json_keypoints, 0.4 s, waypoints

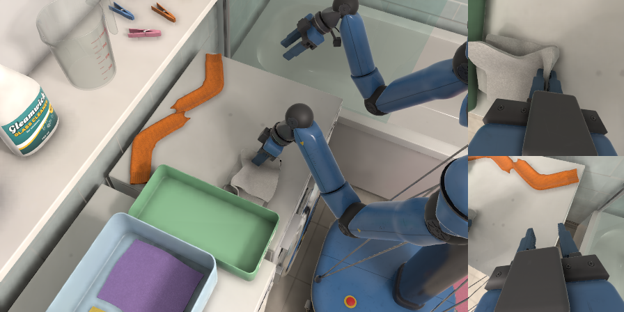R 573 -321 998, 62 31 -72, 44 -90 0, 47. L 536 28 877, 40 19 -89, 1 -98 -20, 13. Base. Camera 343 693 1995, 20 -49 -85, -93 -38 0
{"right": {"points": [498.5, -358.2, 1084.7, 558.2, -291.2, 998.4, 587.8, -350.8, 998.3]}, "left": {"points": [487.4, 4.8, 984.3, 536.0, 11.5, 873.6, 535.8, 43.6, 880.3]}, "base": [0.0, 0.0, 0.000]}

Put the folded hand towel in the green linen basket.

{"right": {"points": [499.5, -357.9, 1084.4, 559.2, -290.9, 998.1, 588.8, -350.6, 997.9]}, "left": {"points": [485.0, 19.8, 1017.2, 540.1, 28.6, 910.2, 540.7, 54.7, 916.0]}}
